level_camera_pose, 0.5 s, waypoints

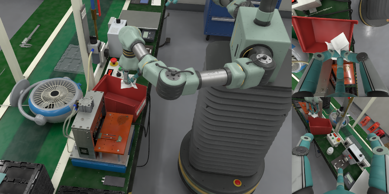R 112 654 1399, -74 48 -47, -49 9 87, 142, tips 0 -82 147, 71 41 147, -71 41 147. L -67 848 958, -4 100 0, 98 4 17, 1, tips 0 8 144, 7 -5 142, -7 -5 142. Camera 1061, 1 71 71, 100 -1 0
R528663600426548453451509587142t500500500i500500500m500500500 L483712489496600500598504517001t500500500i500500500m500500500

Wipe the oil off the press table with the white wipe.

R528664600426548453451509587142 L477712457493600500596507528007t500483490i481511486m518511487
